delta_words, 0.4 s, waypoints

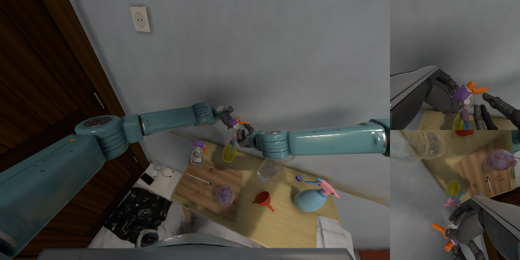R 216 413 407, 3 11 99, -24 97 -10, 19, tips 16 30 124, 24 64 125, 7 64 125. L 165 411 446, 69 72 0, 0 -1 -100, 17, tips 13 -28 124, 21 -60 125, 3 -61 126. Base. Head 0 46. Camera 744, 0 72 70, 100 0 0

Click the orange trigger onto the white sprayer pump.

R left 16 down 4 near 2 tipaway 4 tipleft 17 close 1t500500500i500500500m500499499 L near 1 close 15t501479494i499512495m501509496 B500500500
